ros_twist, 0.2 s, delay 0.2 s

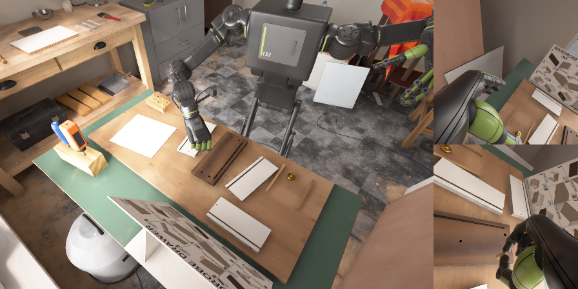R 510 -136 920, 1 -1 -100, 59 81 0, 0, tips 17 35 106, 19 53 108, 7 45 64, -10 41 58, -22 41 52. L 353 340 1257, 35 -65 -68, -77 -61 19, 96, tips 15 12 123, 21 -106 124, 4 -106 125, -13 -107 122, -28 -104 102. Base. Camera 1025 149 1594, -61 -27 -74, -42 91 1

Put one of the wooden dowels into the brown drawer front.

right_twist: {linear: {x: -0.207, y: 0.072, z: -0.006}, angular: {x: 0.02, y: 0.03, z: 0.17}}
right_gripper: {position: 0.001}
right_thumb: {thumb_x: 0.000, thumb_y: 0.000, thumb_z: 0.000}
right_index: {index_x: 0.000, index_y: 0.000, index_z: 0.000}
right_middle: {middle_x: 0.000, middle_y: 0.000, middle_z: 0.000}
right_ring: {ring_x: 0.000, ring_y: 0.000, ring_z: 0.000}
right_little: {little_x: 0.000, little_y: 0.000, little_z: 0.000}
left_twist: {linear: {x: -0.003, y: 0.000, z: 0.001}, angular: {x: 0.00, y: 0.00, z: 0.00}}
left_gripper: {position: 0.096}
left_thumb: {thumb_x: 0.000, thumb_y: 0.000, thumb_z: 0.000}
left_index: {index_x: 0.000, index_y: 0.000, index_z: 0.000}
left_middle: {middle_x: 0.000, middle_y: 0.000, middle_z: 0.000}
left_ring: {ring_x: 0.000, ring_y: 0.000, ring_z: 0.000}
left_little: {little_x: 0.000, little_y: 0.000, little_z: 0.000}
cmd_vel: {linear: {x: 0.000, y: 0.000}, angular: {z: 0.00}}
